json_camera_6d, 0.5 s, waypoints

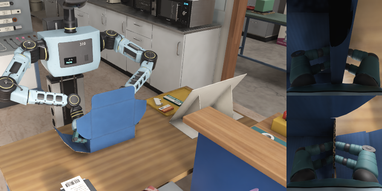R -270 235 1420, 34 94 -10, -82 24 -52, 0, tips 19 -6 107, 19 7 107, -19 6 107, -19 -6 107. L -92 187 1585, -3 89 45, 83 -23 50, 5, tips 19 13 107, 19 -9 106, -19 -10 106, -19 12 107. Base. Camera 890, 3 -89 -45
{"right": {"position": [-0.270, 0.235, 1.420], "rotation": [0.463, -0.253, -0.850, -0.820, 0.242, -0.519], "gripper": 0.000, "thumb": [0.019, -0.006, 0.107], "index": [0.019, 0.007, 0.107], "middle": [-0.019, 0.006, 0.107], "ring": [-0.019, -0.006, 0.107]}, "left": {"position": [-0.092, 0.187, 1.585], "rotation": [-0.554, -0.387, 0.737, 0.832, -0.229, 0.505], "gripper": 0.005, "thumb": [0.019, 0.013, 0.107], "index": [0.019, -0.009, 0.106], "middle": [-0.019, -0.010, 0.106], "ring": [-0.019, 0.012, 0.107]}, "base": [0.000, 0.000, 0.000]}

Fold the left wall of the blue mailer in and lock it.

{"right": {"position": [-0.270, 0.239, 1.421], "rotation": [0.457, -0.272, -0.847, -0.820, 0.239, -0.520], "gripper": 0.000, "thumb": [0.019, 0.002, 0.101], "index": [0.019, -0.006, 0.096], "middle": [-0.019, -0.007, 0.095], "ring": [-0.019, 0.007, 0.095]}, "left": {"position": [-0.092, 0.196, 1.589], "rotation": [-0.552, -0.392, 0.736, 0.833, -0.228, 0.504], "gripper": 0.007, "thumb": [0.019, 0.012, 0.108], "index": [0.019, -0.011, 0.108], "middle": [-0.019, -0.011, 0.108], "ring": [-0.019, 0.013, 0.108]}, "base": [0.000, 0.000, 0.000]}
